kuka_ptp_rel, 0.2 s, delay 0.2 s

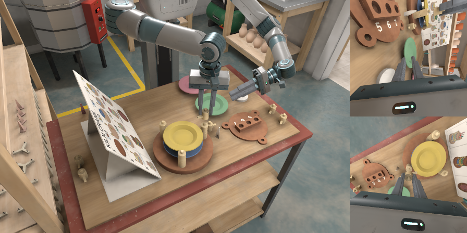R joints 94 25 -98 64 -84 86 70, 760 -206 991, 0 0 -100, -53 -85 0, 26. L joints 52 27 -56 69 119 -72 7, 641 23 886, -20 -89 -41, -9 -40 91, 21. Torso joints 734. Base. Camera 1323 -612 1640, -64 32 -70, 45 89 -1

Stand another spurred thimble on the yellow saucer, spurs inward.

R: PTP_REL {A1 -0.37, A2 0.02, A3 -0.07, A4 -0.06, A5 -0.18, A6 -0.37, A7 -0.07}
R: GRIP(0.0)
L: PTP_REL {A1 -0.01, A2 0.02, A3 -0.01, A4 0.07, A5 -0.01, A6 0.03, A7 0.04}
